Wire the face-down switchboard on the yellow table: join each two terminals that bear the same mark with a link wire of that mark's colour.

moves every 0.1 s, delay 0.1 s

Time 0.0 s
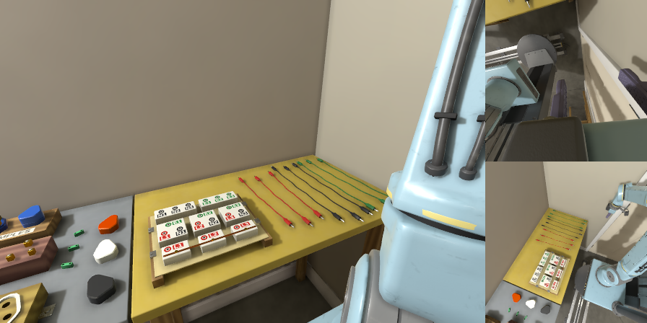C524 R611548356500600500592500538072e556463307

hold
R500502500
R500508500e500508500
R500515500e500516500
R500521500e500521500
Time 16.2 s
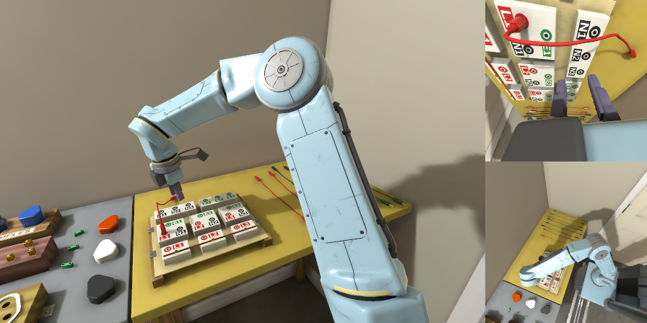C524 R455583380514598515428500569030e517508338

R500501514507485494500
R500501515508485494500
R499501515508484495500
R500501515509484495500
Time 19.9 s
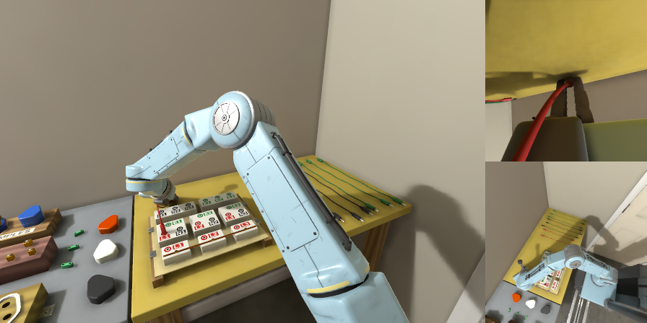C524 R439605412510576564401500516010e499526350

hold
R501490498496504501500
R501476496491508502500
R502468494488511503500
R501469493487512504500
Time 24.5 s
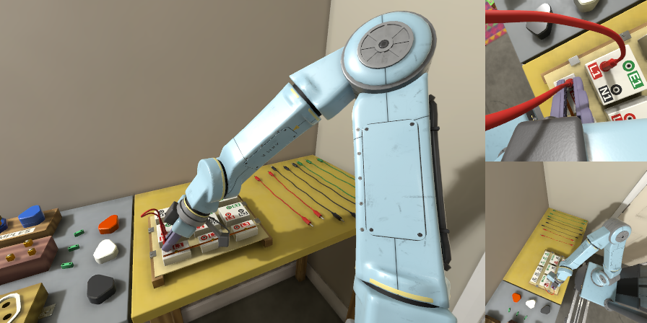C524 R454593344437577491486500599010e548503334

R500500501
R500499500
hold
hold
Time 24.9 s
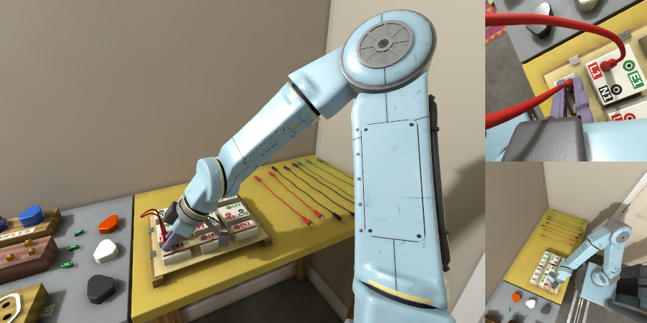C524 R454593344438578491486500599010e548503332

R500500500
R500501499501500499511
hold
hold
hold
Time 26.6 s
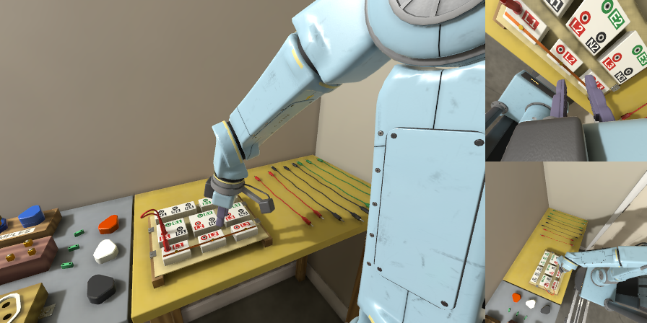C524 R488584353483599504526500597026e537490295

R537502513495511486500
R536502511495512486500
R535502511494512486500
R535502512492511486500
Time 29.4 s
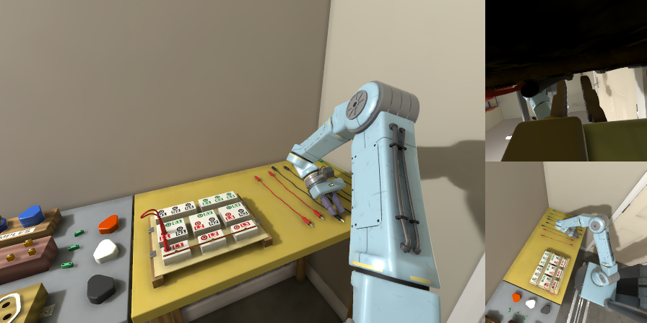C524 R563605379532556424592500539020e564526357

R500502500
hold
R500501500500500500479
hold
hold
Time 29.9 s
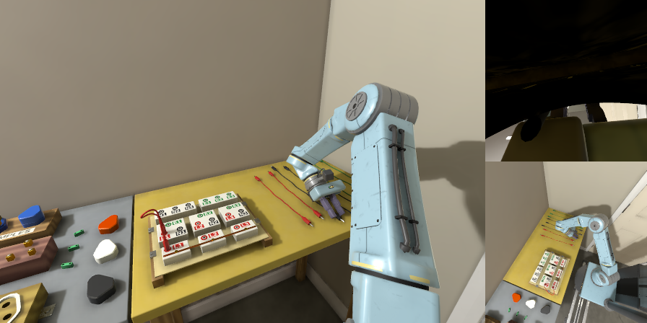C524 R564605379532556424592500539016e564526357

hold
hold
hold
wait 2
R496484501503498502500
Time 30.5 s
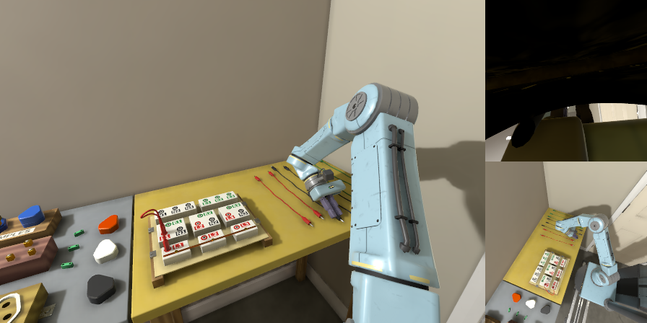C524 R564605380532556424592500539010e564526357

R490467503507495503500
R482457506511492504500e488470473
R475459510513491506500
R465469513513491507500
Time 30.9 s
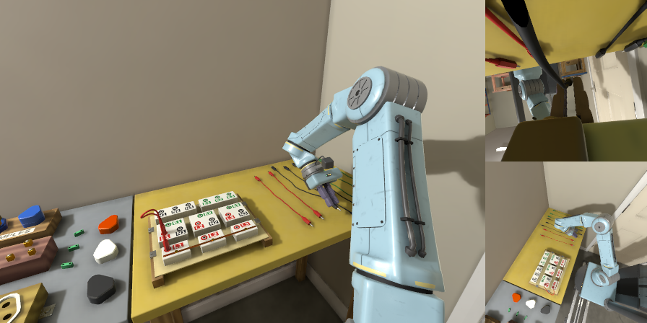C524 R558591381535567434588500547010e560515346

R455480517513490507500
R450491519512490508500
R448497519513490509500
R447501520513490510500e491502505
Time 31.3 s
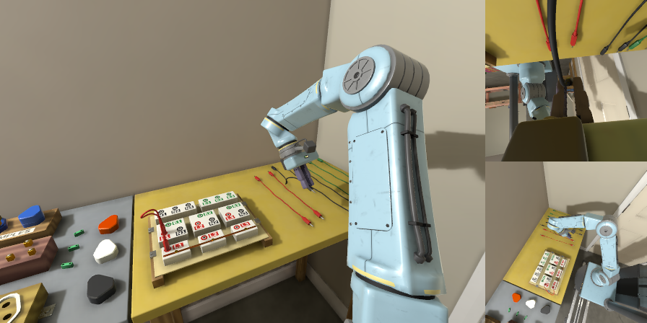C524 R538583388535582454580500560010e552511344

R448501520512490510500e492504508
R448502521512490511500e490505509
R446502520512489511500e488506510
R446502521512489512500
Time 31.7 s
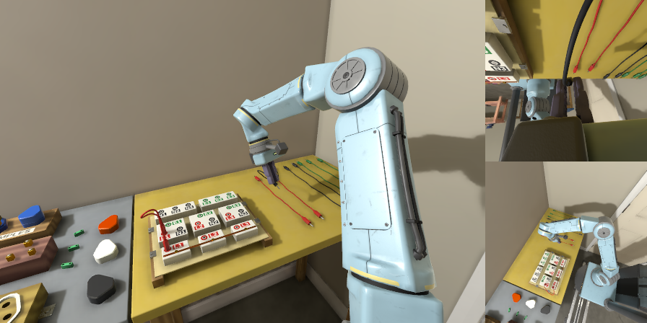C524 R514583396526593475569500572010e547513348

R446501521511490512500
R447501521510490513500
R446502522510490513500
R446502521510490514500e488515517
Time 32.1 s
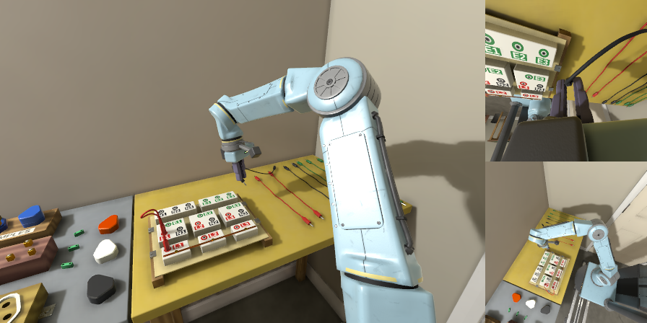C524 R490584404511599492557500582010e541518353

R445502517509489514500e490516516
R448502502509489514500e494510510
R453502484508490514500
R468501465507490515500
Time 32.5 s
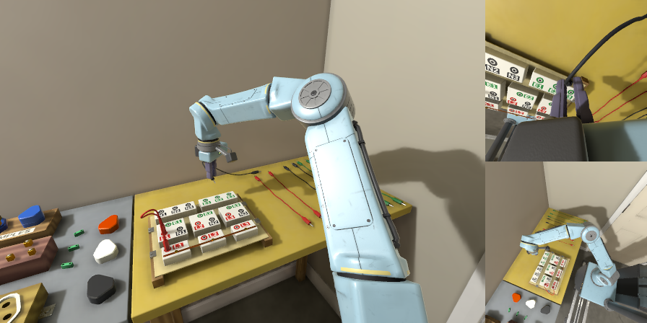C524 R467584406490599505543500590010e537521357

R482501453506490515500
R491500446506490515500e533485480
R493502445505490515500
R495502445504490515500
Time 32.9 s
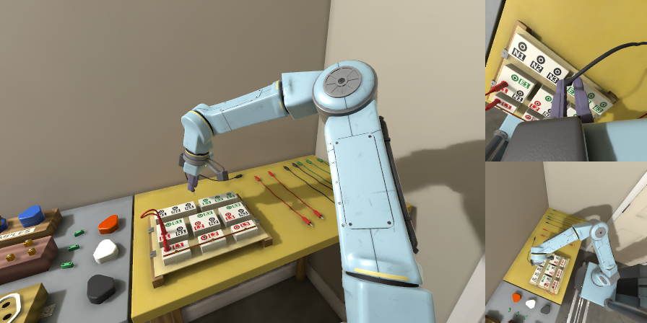C524 R459584386467594510528499596010e550515349

R495501447503490514500
R496501453502491512500
R497502463501493510500
R499502478501496506500
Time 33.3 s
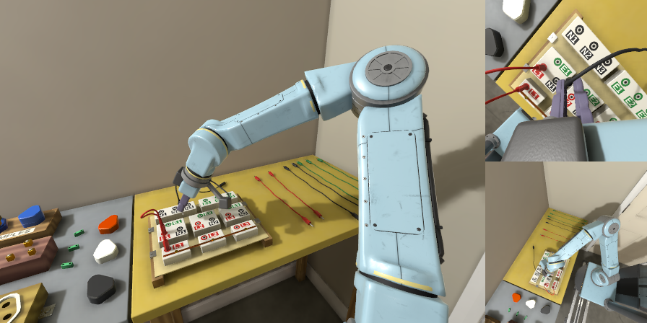C524 R457585364448585508515500599010e559512343

R501501492
hold
hold
hold
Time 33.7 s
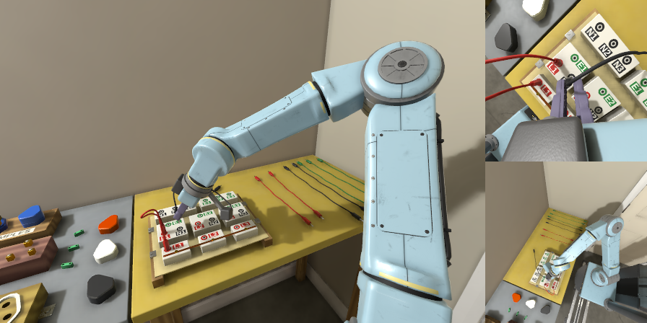C524 R457585360445583507513500599010e559511342

hold
hold
R499506501
R498512501500500501500e497504507
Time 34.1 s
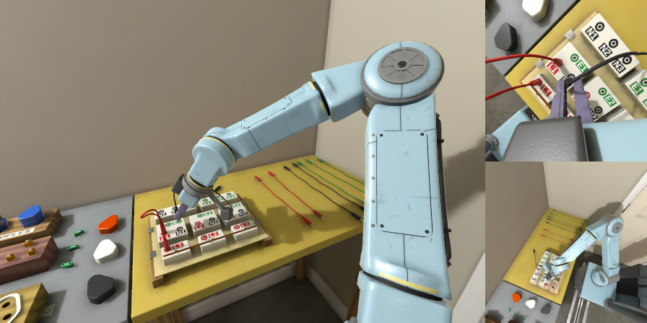C524 R457585361445583507513500599010e559511342

R499514500
R500513500
R500511500
R500511500
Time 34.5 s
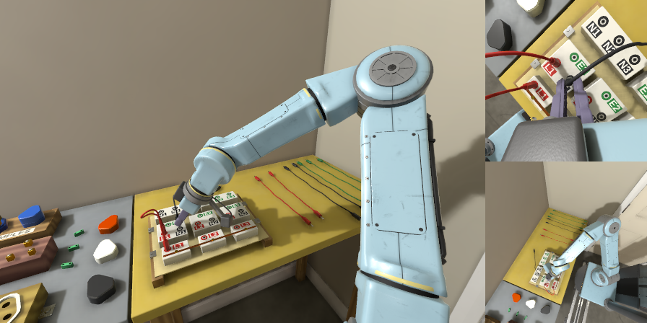C524 R457591361444583507512500599010e557512344

R500511500
R500511500
R500510500
hold
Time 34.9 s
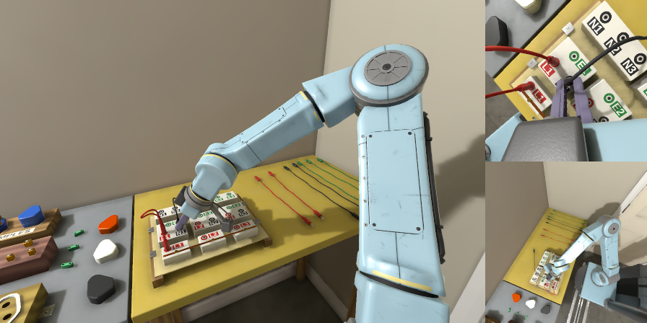C524 R457593361443582508512499599010e556512344

R500504500
R500499500
R500498500
hold
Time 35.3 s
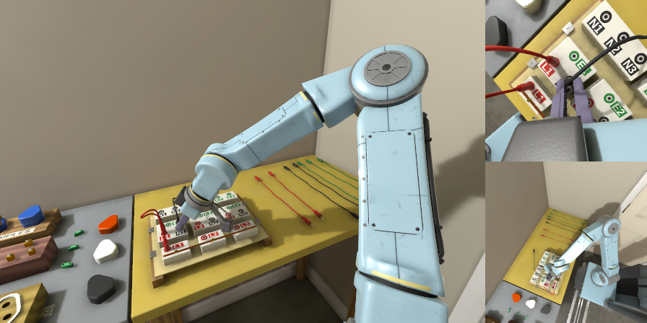C524 R457593361444583507513500599010e556512344

hold
hold
hold
hold
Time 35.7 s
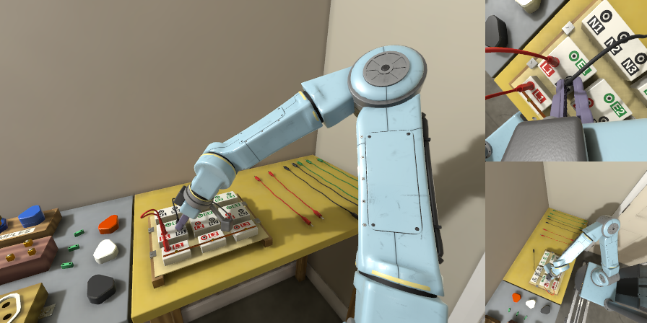C524 R457593361444583507513500599010e556512344

hold
hold
R500498500500500500500
R500499499
R500501499
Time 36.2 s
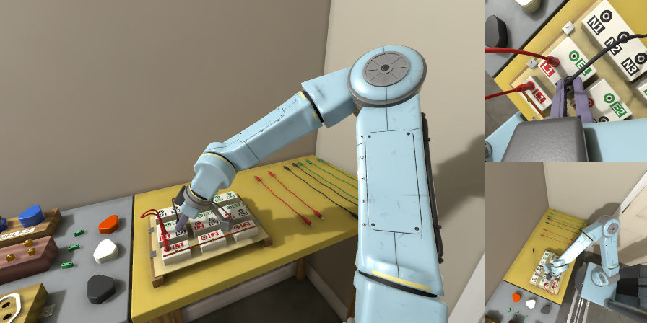C524 R457593361445583507513500599010e556512344

R500502498500500500511
hold
hold
hold
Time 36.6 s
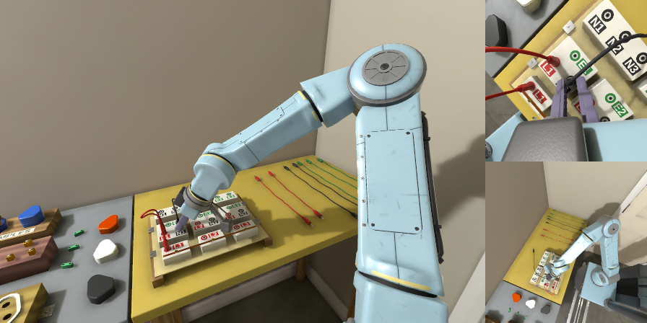C524 R457593360445583507513500599021e556512344

R504495498499498498500
R512487495499496495500
R517482498499494491500
R518483503499491487500
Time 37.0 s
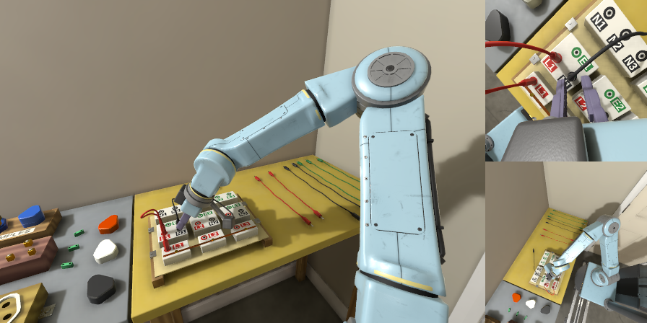C524 R460589359449586505509500600021e561513344

R516488511499489485508
R514492517499489485500
R512496522500489485500
R511499524501490485500
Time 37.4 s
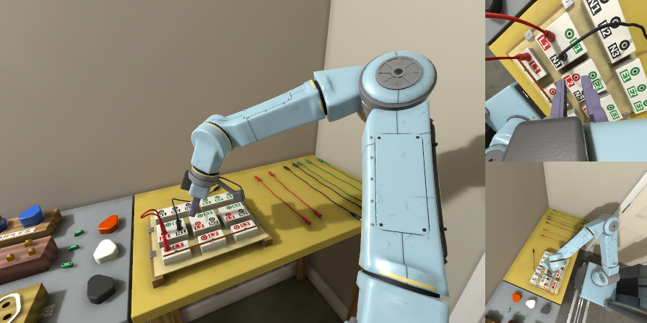C524 R467584365469595498493500600021e558515347

R509500525502490484500
R508502526502489484500
R508502526503489485500
R508502526504489485500
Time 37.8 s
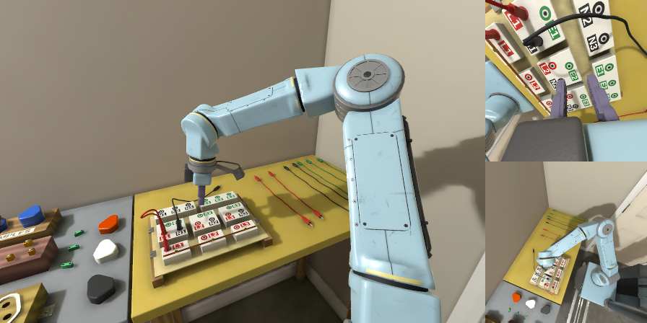C524 R471585376492600498477500597029e548515350

R508502525504489485500
R508502525505490485500e477504506
R508502525506490486500
R507502526506489486500
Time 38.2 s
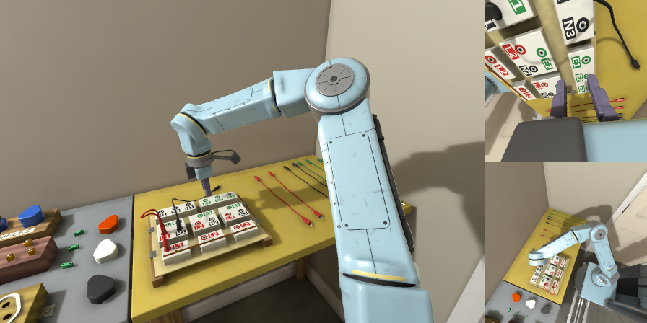C524 R474585388514599505462500593029e538517352

R507502526506489486500
R507503526507489486500
R508503525508490487500
R507503525508490487500
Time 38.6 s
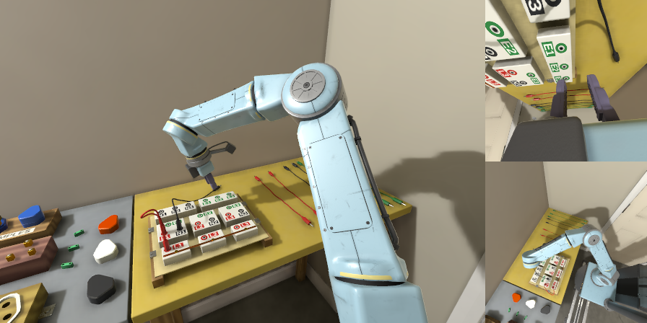C524 R477586399532593519447501585029e529518352

R507504525509489488500
R507506525510489488500
R507507524510489488500
R506509524510489488500e492507506
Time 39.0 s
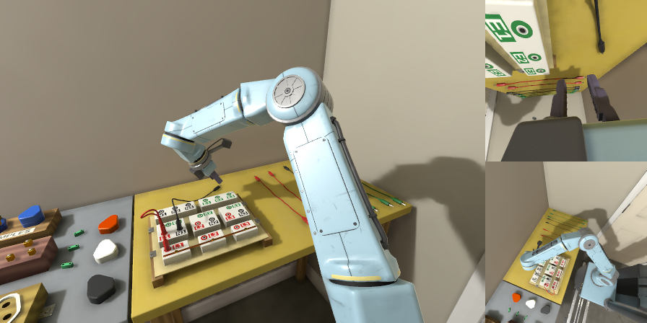C524 R480588410543582538435500576029e523519353

R505507518508492491500
R502504508504496496500
R500501501
R500500500
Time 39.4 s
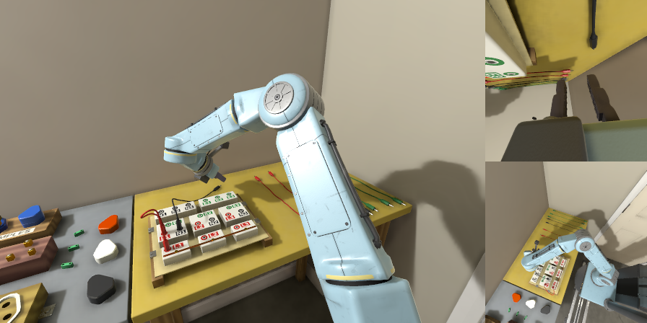C524 R481591416547573549427500569029e521521354

hold
R496506505502498498491
R488516516506494494500
R485524522509491492500
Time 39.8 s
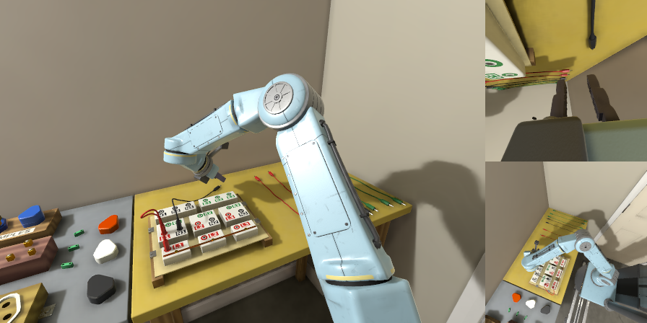C524 R480592418547571552426500567026e518523356

R489526521510490492500
R495523516508492494500
R498520508504495496500e495513510
R500513502502498498500
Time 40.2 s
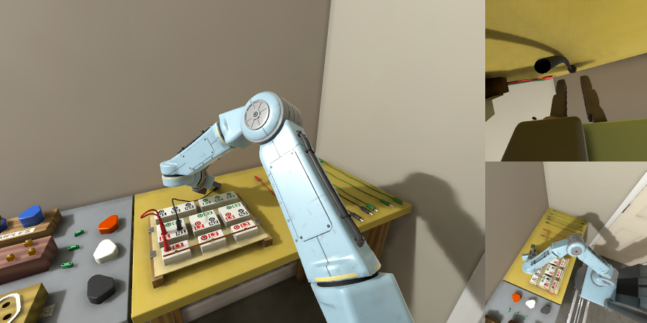C524 R475603426547558566418500557020e512531360

hold
R500502500
hold
R500502500499500500490
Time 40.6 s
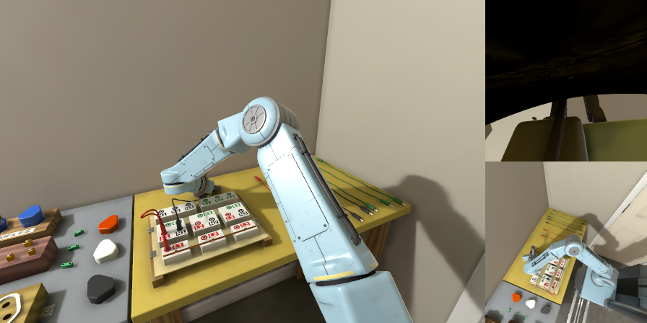C524 R475605426547557568418500557020e512531361

R500502500499500500490
R500502500499500500480
hold
hold
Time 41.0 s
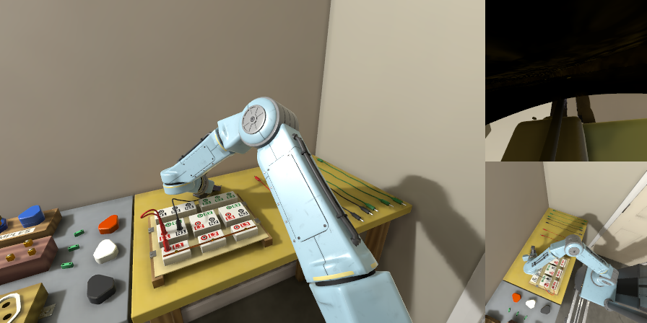C524 R475605426546557568417500556011e512531361

hold
hold
hold
R500490498495500504500
R498478495490501507500
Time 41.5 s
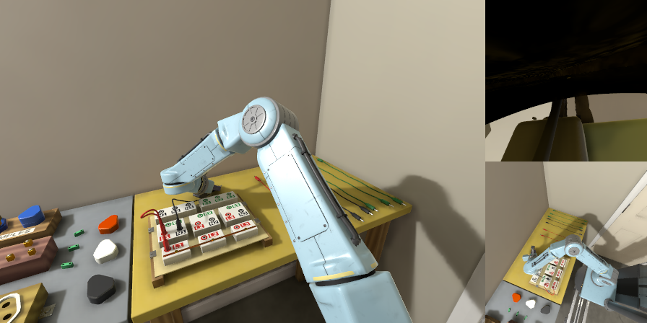C524 R475605426546558567417500556010e513530360

R496470493487501510500
R493473492485500511500
R492475491484501512500e518493497
R490478488485501512500
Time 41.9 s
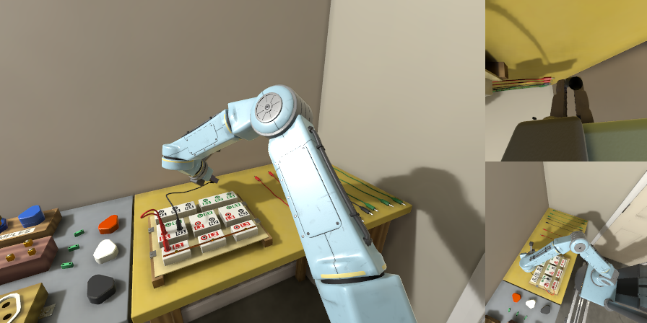C524 R473593423537577553418500557010e521525358

R488482485485501512500
R485484481484501512500
R483490480484501511500
R483493479485501511500
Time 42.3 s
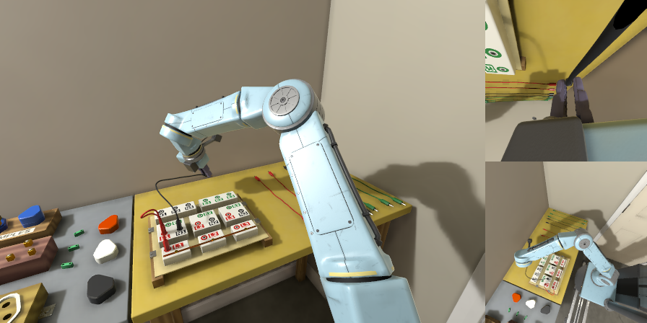C524 R467585416523592532419500558010e524524358

R482497478485501512500
R482499478484501512500e508510509
R482501478485500512500
R482501478485500512500
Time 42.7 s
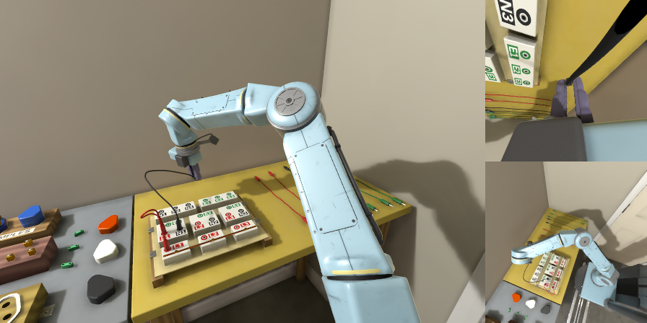C524 R459584406507599509419500559010e527527361

R481501477485501512500
R482501478485501512500
R482501478485501512500
R481501477485501512500
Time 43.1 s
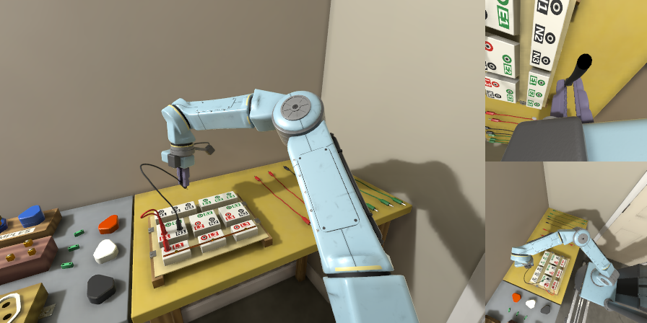C524 R452584395489598486420500559010e529532365

R481501477485501512500e509520514
R482500478485501512500
R482501479485500512500
R483501478485500512500
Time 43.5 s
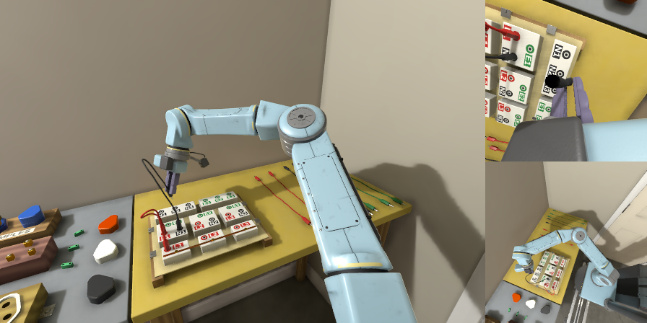C524 R444584385473589464420500560010e532541371

R490500487491501507500
hold
hold
hold
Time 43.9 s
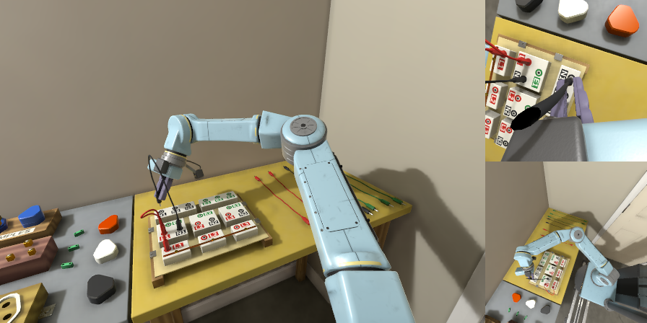C524 R440585380465582455421500561010e534544373

R499507500
R499513500
R499514500
R500513500
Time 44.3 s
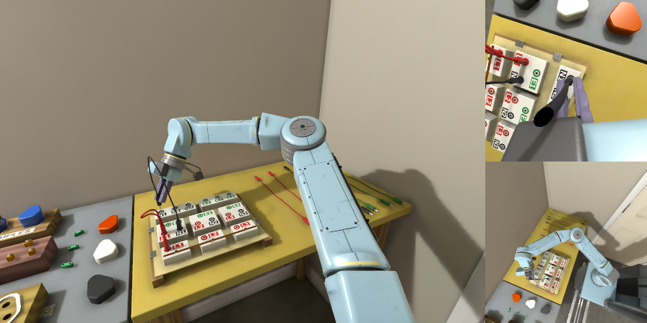C524 R440588380466582455421500561010e533546374

R500512500
R500513500500500500500
R500511500
R499512500
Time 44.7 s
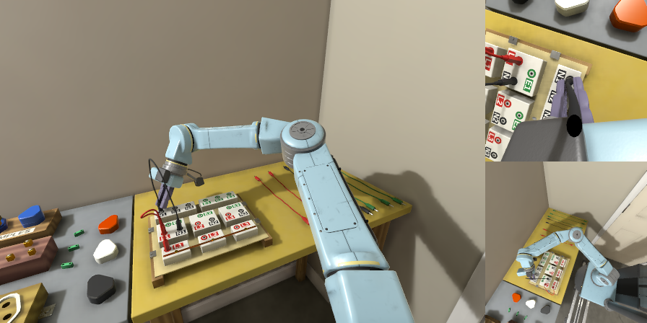C524 R440592380465582455420500561010e534548375

R499511500
R499510500
R499505500
R499500500
